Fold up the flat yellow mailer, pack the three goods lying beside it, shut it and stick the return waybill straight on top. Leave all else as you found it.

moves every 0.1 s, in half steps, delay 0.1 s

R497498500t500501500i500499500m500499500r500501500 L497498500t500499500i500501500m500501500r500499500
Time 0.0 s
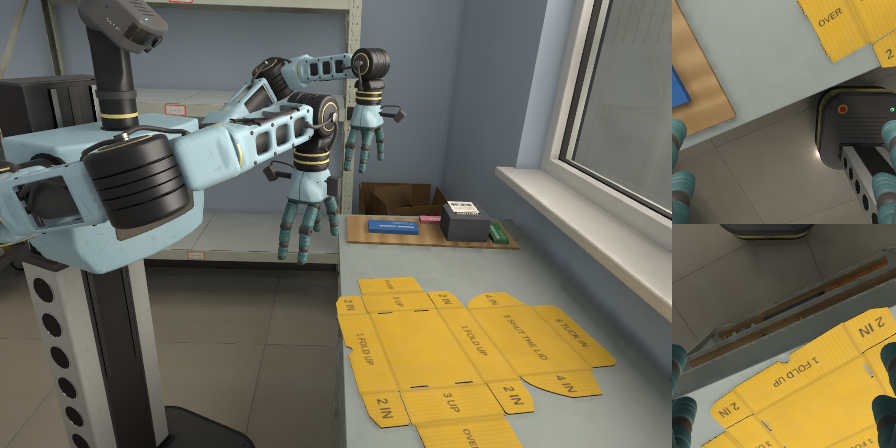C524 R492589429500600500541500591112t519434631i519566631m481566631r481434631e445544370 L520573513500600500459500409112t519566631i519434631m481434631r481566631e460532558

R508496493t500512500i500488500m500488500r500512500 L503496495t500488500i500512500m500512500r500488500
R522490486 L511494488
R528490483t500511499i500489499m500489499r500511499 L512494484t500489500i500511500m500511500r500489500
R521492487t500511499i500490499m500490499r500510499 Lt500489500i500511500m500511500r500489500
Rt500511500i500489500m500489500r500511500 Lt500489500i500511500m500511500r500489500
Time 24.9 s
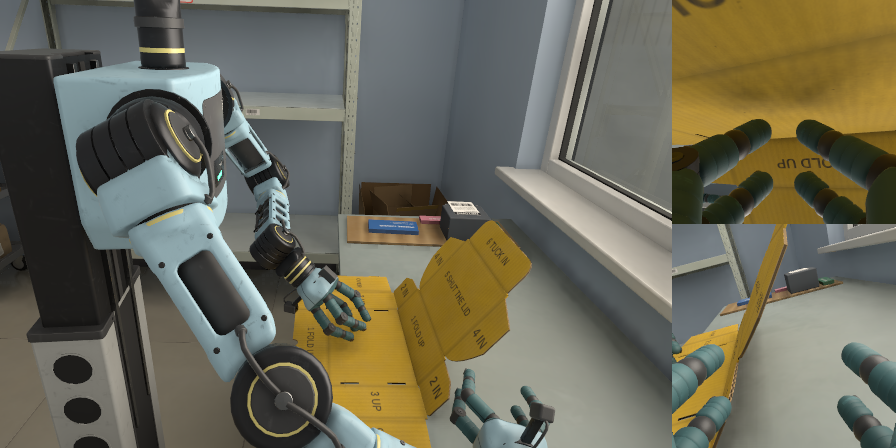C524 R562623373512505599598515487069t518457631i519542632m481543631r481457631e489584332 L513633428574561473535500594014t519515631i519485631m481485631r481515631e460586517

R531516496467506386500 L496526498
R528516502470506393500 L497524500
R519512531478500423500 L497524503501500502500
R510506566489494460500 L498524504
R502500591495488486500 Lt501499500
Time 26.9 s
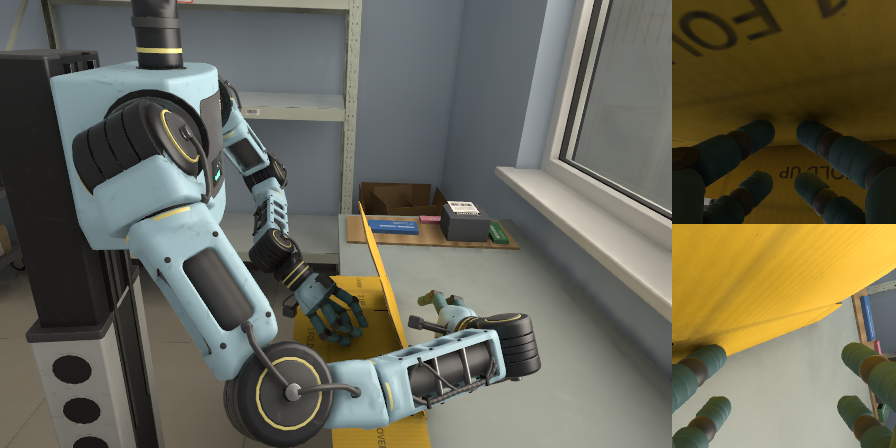C524 R543620410475556579519423561068t519458630i519542632m481543631r481457631e489585332 L513635426573560469539500592012t518515632i519487631m481485631r481515631e459586517

R461530553395490465500
R467532545399492461500t501499501
R474532534413494462500 Li500493503
R478530527433496469500
R480530517459498480500
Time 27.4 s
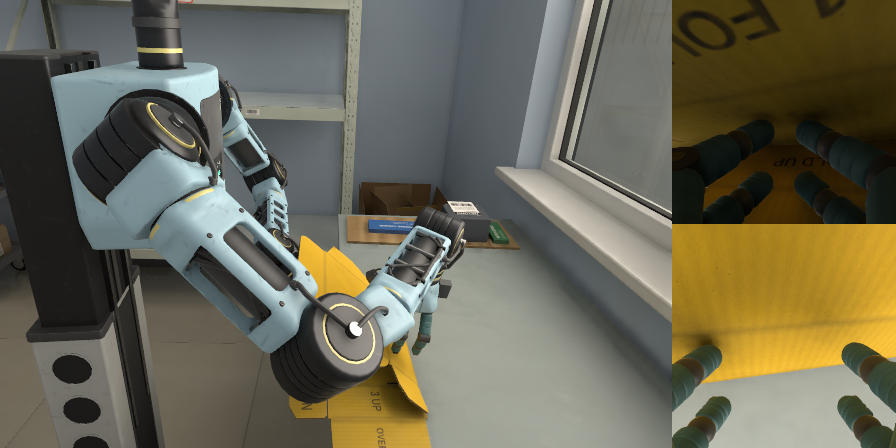C524 R535627419492598518500482598071t518455631i519542632m481543631r481457631e501579344 L513635426573560468539500592012t518515631i519486631m481485631r481515631e459586517

R484528509t501502500
R486528502t502504500 Lt503499500i500493504
R489532499t500505500i500495500m500493500r500507500
R490530501t500510500i500487499m500485499r500515499
Rt500512500i500484499m500484499r500516499 Li500492503
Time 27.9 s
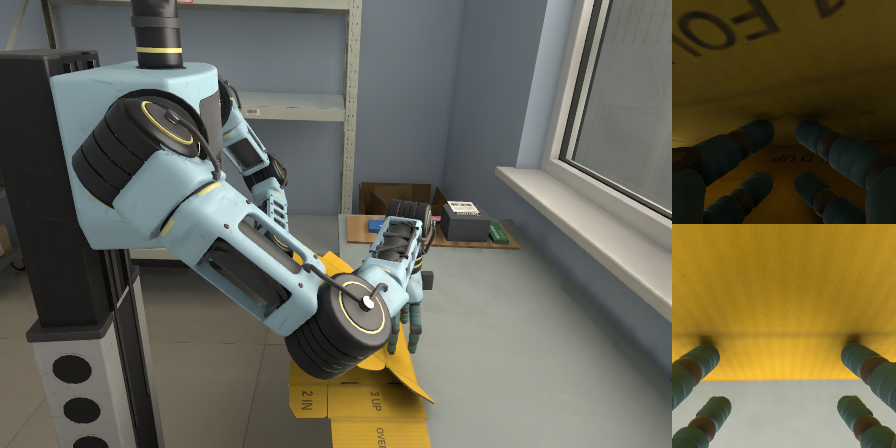C524 R533630421501600500498500600071t518454631i519542630m481542631r481458631e503578351 L512635426573560468539500592012t518515631i519487631m481485631r481515631e459586517

Rt501511501i500489501m500493500r500507500
Rt501509500i500494501m500502500r500498500 Li500491503
Rt501507501i500496502m500507501r500493501
Rt501505501i500497502m500508501r500492501
R490528498t501504500i500499501m500507500r500493500
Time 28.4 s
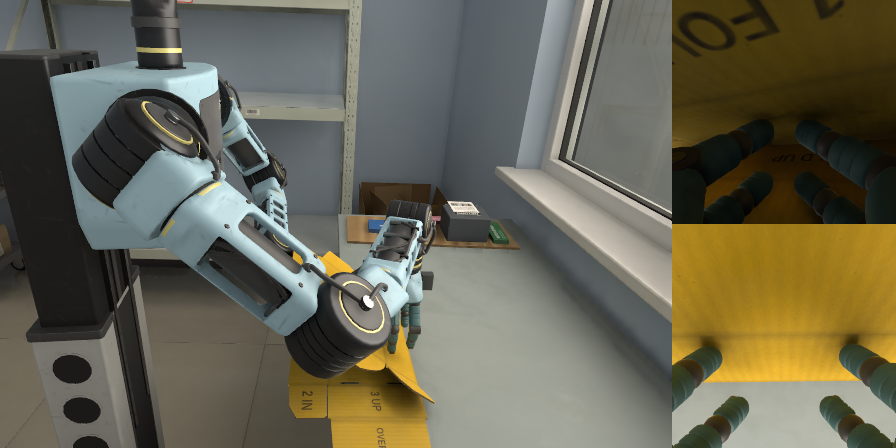C524 R533630421501600500498500600068t517456630i519540630m481532631r481468631e503578351 L512635427573560468539500592012t519514631i519486631m481485631r481515631e459586517

R490530498m500505500r500495500 Li500491503
R490532498t501503501i500500502m500504500r500496500
Ri500500502 Li500490503
Rm500502500r500498500
Rt501502501
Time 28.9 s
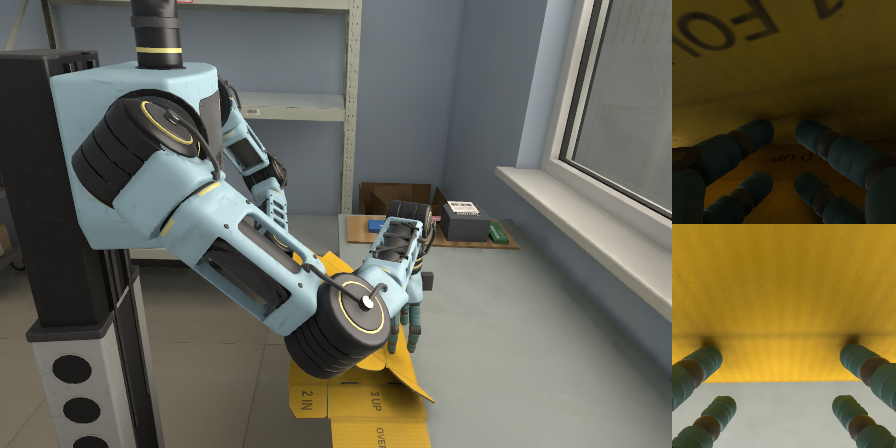C524 R533630421501600500498500600069t517456630i519541630m481540631r481460631e503578351 L512635427574560468539500592012t519514631i519486631m481485631r481515631e459586517

Lt503500500
Ri500501502m500501500r500499500
hold
Li500490503
hold
Rm500501500
Lt503501500
Rr500499500 Li500489504
Lr500501500
hold
hold
hold
Lt503501501
Li500488504
hold
hold
hold
Lt503502501
hold
Li500488504
hold
Li500487504
hold
Lt503503501
hold
hold
hold
hold
Li500486503
hold
Lt503504501
hold
hold
Li500486504
hold
hold
Lt503505501
hold
hold
Lt503505502i500485504
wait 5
Li500484504
hold
hold
Lt503506502i500484505
hold
hold
hold
Li500483504
hold
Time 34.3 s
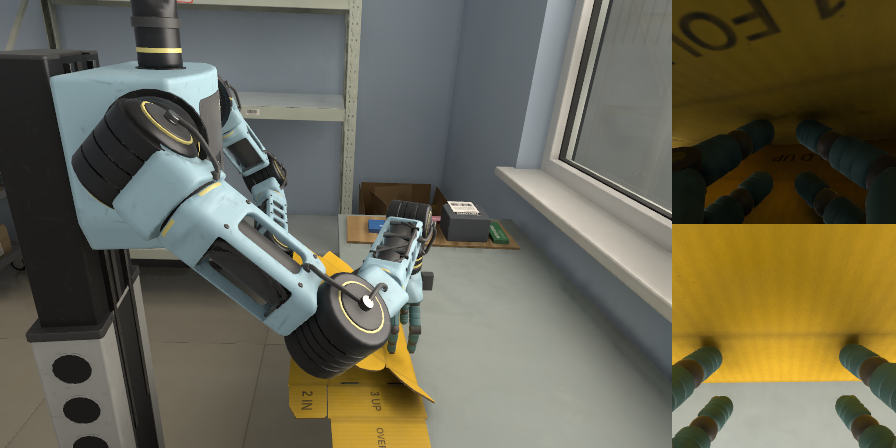C524 R533630421500600500498500600068t517456631i519540630m481541631r481458631e503578351 L512635427574560469539500592012t519514631i519486631m481485631r481515631e459586517

hold
Lt503506502i500482504
hold
hold
hold
hold
Li500481504
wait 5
Li500480503
hold
hold
R493512498 Lt503507502
R492490497t501501501i500503501m500502500r500498500 Li500481504
R477460498t501499500i500504501m500504500r500496500 Lt503508503
R462428499t501498500i500504501
R453404498t501498500i500504501e519470486
